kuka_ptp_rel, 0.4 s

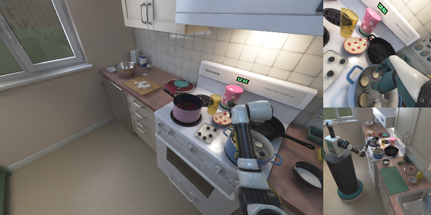R joints 32 19 93 -5 -96 34, 542 -412 1064, -1 0 -100, 74 -67 -1, 18, tips 15 23 124, 15 70 126, 6 43 74, -10 40 66, -22 39 60. Torso joints 449. Base. Head 2 38. Camera 79 -1 1564, 79 3 -62, 3 -100 0

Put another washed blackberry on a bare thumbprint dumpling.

PTP_REL {A1 9.98, A2 -9.87, A3 -14.82, A4 -4.53, A5 8.26, A6 -8.04}
GRIP(18.9)
